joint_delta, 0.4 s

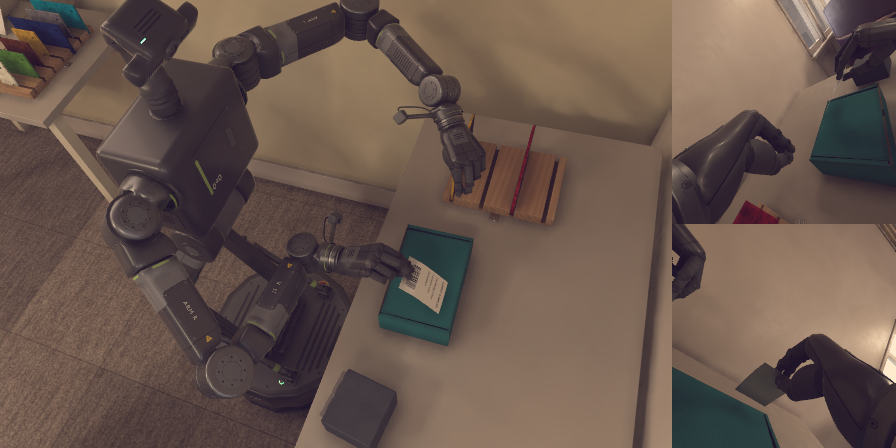R joints 52 33 -90 118 -48 -86 94, 494 -67 167, 88 1 -47, 47 1 88, 0, tips 15 41 123, 23 53 125, 6 52 125, -10 43 56, -22 41 51. L joints 82 56 -90 95 118 -25 -37, 550 161 179, 26 -35 -90, -54 72 -44, 0, tips 15 -41 124, 23 -50 126, 6 -50 125, -10 -41 61, -21 -40 55. Torso joints 372. Base. Camera 669 -573 1174, -30 47 -83, 93 36 -12

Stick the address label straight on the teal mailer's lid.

R499409498428499493492501t501510497i499494498m499494497r500500500l500500500 L499500500501500501499500t500496499i500502500m500501499r500500500l500500500 T501 B500500500
